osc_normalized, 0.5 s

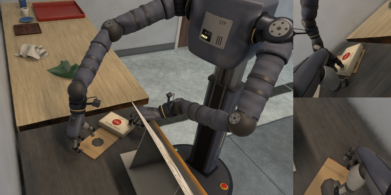R 628 -156 829, -36 17 -92, 91 28 -31, 41, tips 15 9 117, 15 86 119, 6 44 74, -10 40 66, -21 39 60. L 391 -131 810, 37 -31 -88, -67 56 -48, 18, tips 15 -24 124, 15 -69 126, 6 -43 74, -10 -41 66, -21 -39 59. Camera 1034 526 1639, -59 -55 -59, -72 69 7

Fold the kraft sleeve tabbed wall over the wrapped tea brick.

[-0.022, -0.015, -0.050, 0.005, -0.052, -0.018, 0.01, 0.000, -0.025, 0.036, -0.001, 0.014, 0.015, 0.000, 0.000, 0.000, 0.000, 0.000, 0.000, 0.000, 0.000, 0.000, 0.001, 0.000, 0.000, 0.000, 0.000, 0.000, 0.95, 0.000, 0.000, 0.000, 0.000, 0.000, 0.000, 0.000, 0.000, 0.000, 0.000, 0.000, 0.000, 0.000, 0.000, 0.000]
